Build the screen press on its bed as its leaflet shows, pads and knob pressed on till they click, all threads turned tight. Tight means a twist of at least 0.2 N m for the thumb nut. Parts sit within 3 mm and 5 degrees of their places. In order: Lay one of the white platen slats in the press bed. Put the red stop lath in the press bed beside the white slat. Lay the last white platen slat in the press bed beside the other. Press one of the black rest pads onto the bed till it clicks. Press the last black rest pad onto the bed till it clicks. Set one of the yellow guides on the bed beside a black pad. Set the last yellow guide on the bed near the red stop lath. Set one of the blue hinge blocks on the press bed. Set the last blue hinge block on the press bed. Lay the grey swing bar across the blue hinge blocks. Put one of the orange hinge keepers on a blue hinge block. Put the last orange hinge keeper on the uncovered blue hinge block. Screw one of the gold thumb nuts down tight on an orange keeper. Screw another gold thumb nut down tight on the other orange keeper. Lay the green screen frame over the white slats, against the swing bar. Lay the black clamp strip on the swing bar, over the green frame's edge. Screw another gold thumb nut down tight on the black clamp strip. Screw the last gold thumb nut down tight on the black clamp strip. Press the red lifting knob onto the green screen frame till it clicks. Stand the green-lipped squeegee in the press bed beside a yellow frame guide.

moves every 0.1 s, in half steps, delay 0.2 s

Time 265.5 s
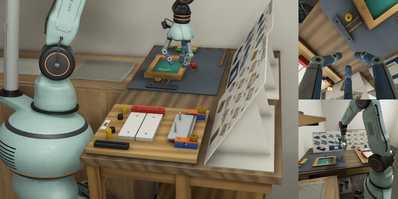C525 R525659675492600501594507534036t500474646i523513646m478513646e454557661

R506502561509412501500
R506500561509412501500
R506500561510410500500
R506500561510410500500
R506500561510412500500
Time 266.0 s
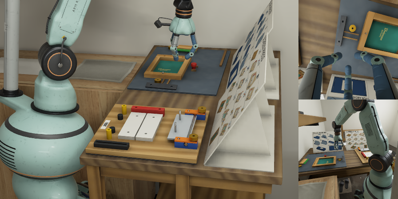C525 R527659690491600501545503589036t500474646i523513646m478513646e457559664

R506500561510412503500
R506500561512410501500
R507502559510412500500
R506500561510412500500
R506500561513412499500
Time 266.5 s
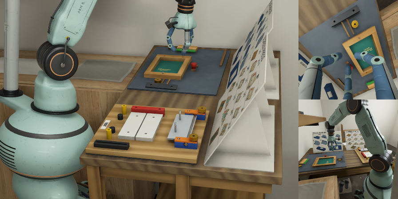C525 R529659707489599502462494592036t500474646i523513646m478513646e462563670

R505502558513414499500
R505506555513418499500
R504528542510438500500
R503550527507460500500
R502558514503480500500
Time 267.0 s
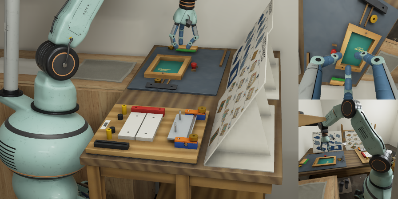C525 R530661724487599503406487533036t500474646i523513646m478513646e469570678

R499554504
R500546500
R501538498500500500500
R501522498
R500508500
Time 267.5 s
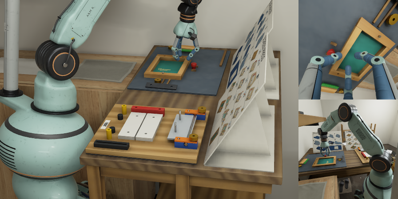C525 R530674725487599503404486524036t500474646i523513646m478513646e472574681

hold
hold
R498508499502500501500
R498516499
R500522497
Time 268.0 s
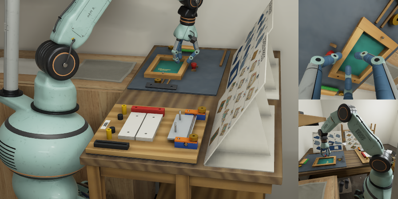C525 R530677725486599504404486523036t500474646i523513646m478513646e474575682

R500524500
R500522500
R500520500
R500514500
hold
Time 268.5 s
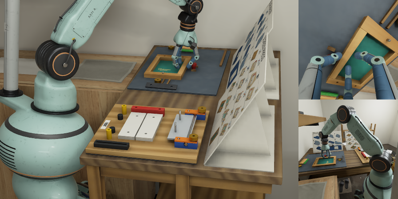C525 R530683725486599504404486524036t500474646i523513646m478513646e475577683

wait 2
Rt500511501i497498500m503498500
hold
Rt500510501i497499500
Rt500512500i497498500
Rt500514498i495496499m503496500
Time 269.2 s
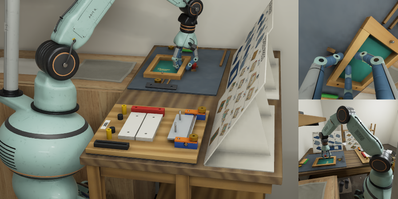C525 R530683725486599504404486524031t500480649i522513647m479513647e475577683

Rt500518494i494493498m504494499
Rt500522489i493489497m505490499
Rt500521488i492484495m506485497
Rt500519488i492481493m507482494
hold
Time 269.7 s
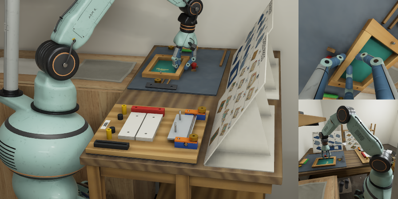C525 R530683725486599504404486524029t500485650i521516648m479516648e475577683

hold
hold
R500490500
R500480500
R500472500
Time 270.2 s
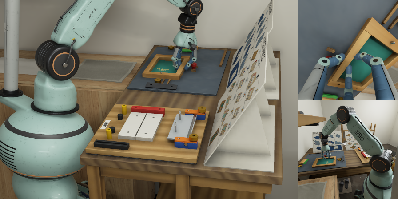C525 R530683725486599504404486524028t500483649i520514647m480513648e475576683

R500468500
R500466500502502501500
R500470500
R500484500
R500494500
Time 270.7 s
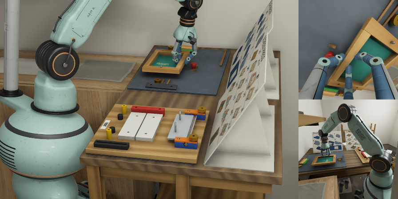C525 R530676725486599504404486524028t500483649i520513647m480513648e473574681

hold
hold
R500482500
R500460500
R498436499
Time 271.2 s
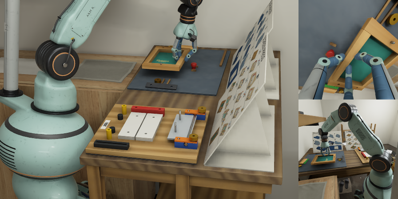C525 R530674725486599504404485524028t500483649i520513647m480513648e473573681

R497424490500502500500
R490434459500512500500
R481452423498522499500
R473474397498530499500
R470492388498534499500
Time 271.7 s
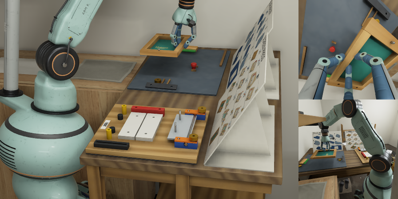C525 R529657719487599505406486530028t500483649i520513647m480513648e467568676

R469500382497536500500
R469500382497536500500
R469500382497536500500
R469500385498534499500
R469500382498536499500
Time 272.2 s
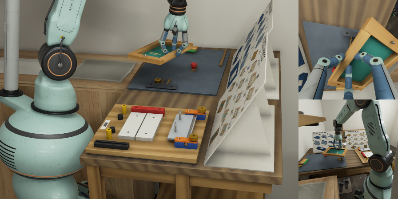C525 R520655688491599508420488559028t500483649i520513647m480513648e452557663

R469500382497536500500
R470500380497536500500
R470500380497536500500
R470500383499534502500
R470500383500534500500
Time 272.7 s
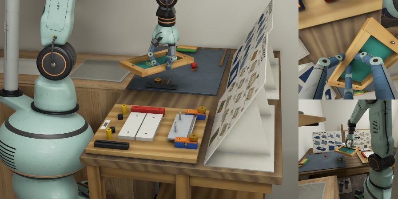C525 R511655652495599510448489585028t500483649i520513647m480513648e438552657

R471498381500536500500
R470498380499536502500
R470500380499534502500
R471500381500534500500
R470500380500536500500
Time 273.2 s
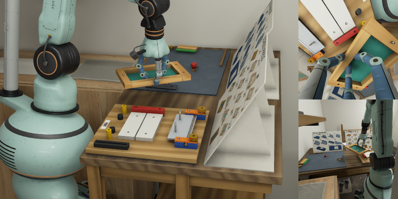C525 R502655620499599512478488597028t500483649i520513647m480513648e438552654

R470500380500536503500
R470502383500536503500
R472506387502534501500
R478526413502524501500
R486546444499516502500
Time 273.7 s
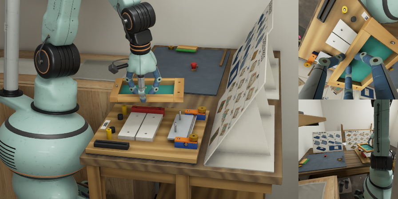C525 R494656589503599514512486598028t500483649i520513647m480513648e446553642

R495548472
R499538492
R500520500500500500500
R500506500
hold
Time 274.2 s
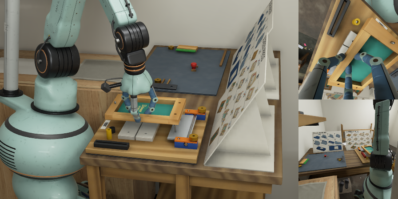C525 R492666582503599514519486597028t500483649i520513647m480513648e451555634

hold
R503504500
R504510501
R503510500
R500508500501500498500
R500508500
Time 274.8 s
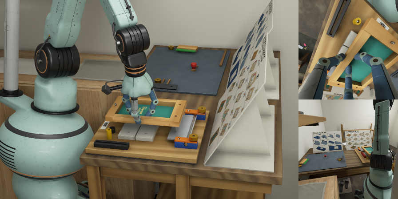C525 R493667581503599514519486597028t500483649i520513647m480513648e452556633

R500508500
R500506500
hold
hold
hold
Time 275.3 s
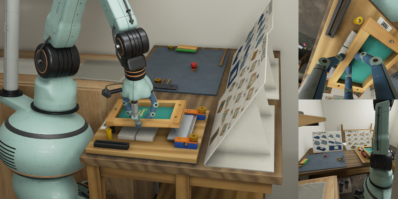C525 R493669581504599514519486597028t500482649i521513647m480513647e452556632

R500494500
R500488500
R500484500
R500484500
hold
hold
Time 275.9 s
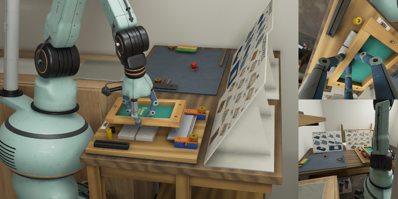C525 R493667581504599514519486597028t500482649i521513647m480513647e451555634

hold
R501506498
R501512498
R500512500
R500510500
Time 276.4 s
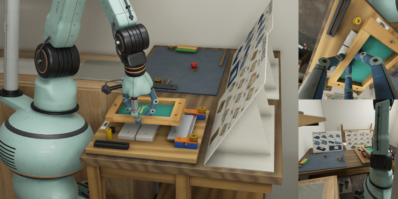C525 R493667581504599514519486597028t500482649i521513647m480513647e452556633

R500510500
R500510500
hold
hold
hold
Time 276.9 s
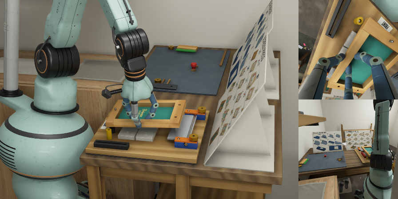C525 R493670581504599514519486597028t500482649i521513647m481513647e453556632

R502494501
R502488501
R500484500
R501486498
R501492498
R500496500
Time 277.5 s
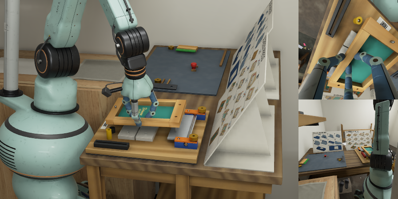C525 R493668581504599514519486597028t500482649i521513647m480513647e452556633

hold
hold
R499498502498502503500
R499496502495504507500
hold
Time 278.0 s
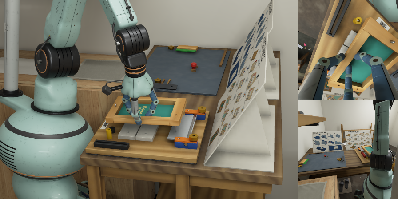C525 R493667581503599513520487597028t500482649i521513647m480513647e452555634

hold
hold
R500504500
R500510500
R500512500
R498510499
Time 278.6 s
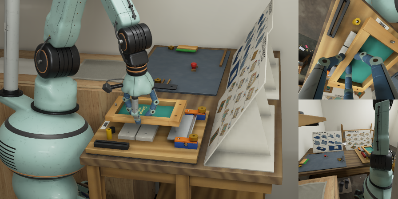C525 R493667581501599511521489597028t500482649i521513647m480513647e452555634

R500508500
R500506500
R500504500
hold
hold
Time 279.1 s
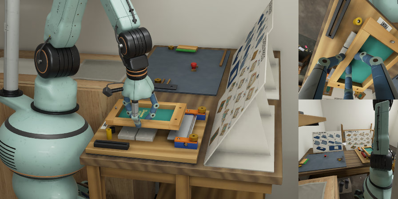C525 R492670581501599511521489597028t500482649i521513647m480513647e453556633

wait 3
R500508500502500501500
R500516500
R500516500
R499516502
R500518503
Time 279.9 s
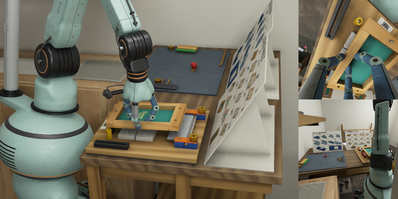C525 R492672581501599512521488597027t500482649i521512647m481513647e454557631

R502518501
R501512498
hold
hold
hold
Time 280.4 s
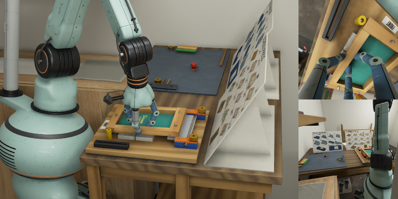C525 R492676581500599512521488597027t500482649i520513647m481513647e456558630

R500488500
R500478500
R500474500
R500478500
R500486500
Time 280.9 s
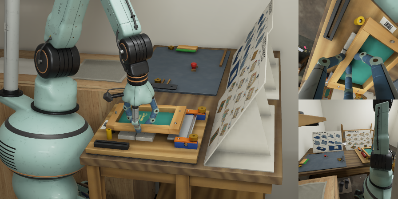C525 R492673581500599512521488597027t500482649i520512647m481513647e455557631

hold
hold
hold
R500502500500502503500
R502506501499502504500
R502508501498500503500
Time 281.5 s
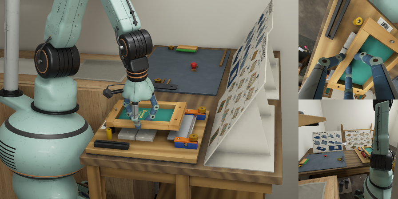C525 R492671581500599512522489597027t500482649i520512647m481513647e454556632

R502510501498500503500
R500512500
R500514500
R500516500
R500516500
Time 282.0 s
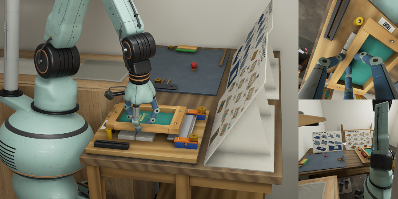C525 R492674582497599510522491597027t500482649i520512647m481513647e456557631

hold
hold
hold
Rt500492499i506503500m491505500
Rt500491498i509505500
Rt500492497i509505499m492505499
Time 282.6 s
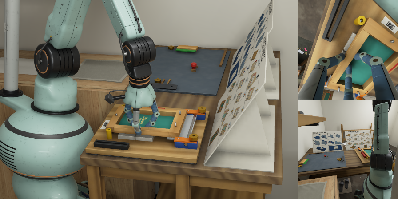C525 R492676582497599510522491597028t500481648i521513647m480513647e457558630

R500502500499500502500t500491499i507504500m492505500
Rt500499500i501500500m496501500
Rt500503501i498498501m498500501
Rt500505500m500498500
Rt500504500m501499500
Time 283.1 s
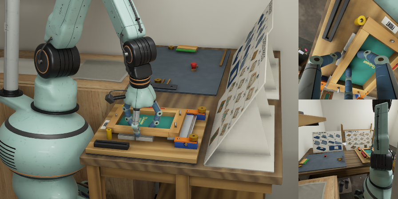C525 R492676582496599510522491597048t500473647i528517647m470518647e457558630

hold
hold
hold
R500482500t500490500i502501500
R500462500t500478500i512507500m490505500
R499438502t500468500i523513500m480511500
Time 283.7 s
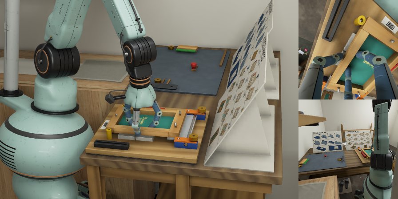C525 R492676582496599510522491597043t500477647i527515647m471517647e457558630

R501424506501498498500t500464500i530518500m471516500
R505428531504492498500t500462499i533519499m467519499
R509442563505484496500t500476500i524514499m476514499
R516468592506476495500
R518490609509472494500t500496499
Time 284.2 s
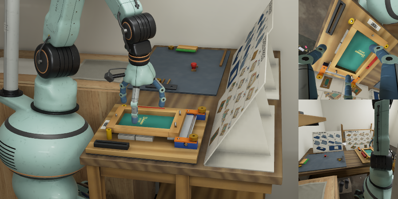C525 R494657589498599511516489598138t500422647i566538648m433538647e447554642

R521500616509470494500
R520502617509470491500
R519502619510470490500t500499500
R519500619510470490500
R520500617510468490500
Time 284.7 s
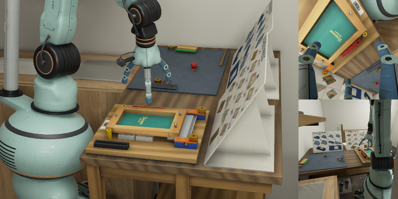C525 R499656620501598517487483598142t500418646i571541647m429541647e438552654

R521502618510468490500
R520502617508470489500
R520502617508472489500
R521500618508470489500
R523500617508470489500
